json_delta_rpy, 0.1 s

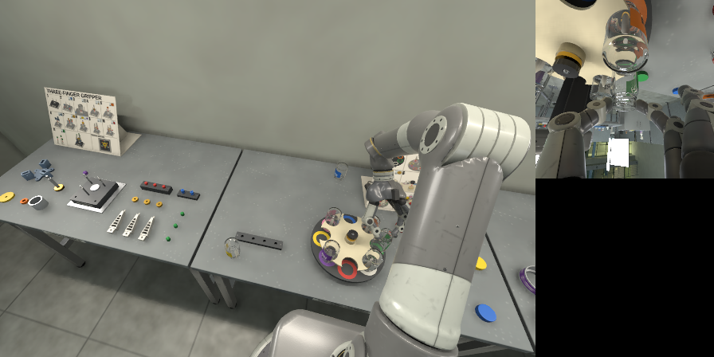R 481 -106 166, -61 -28 -74, 39 -92 2, 34, tips 0 -31 175, 30 96 176, 0 26 178, -30 94 176. Base. Camera 16 176 855, 64 17 -75, 25 -97 0

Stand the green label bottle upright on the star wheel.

{"arm": {"position": {"x": 0.0, "y": -0.1, "z": -2.3}, "grip": 0.13}}
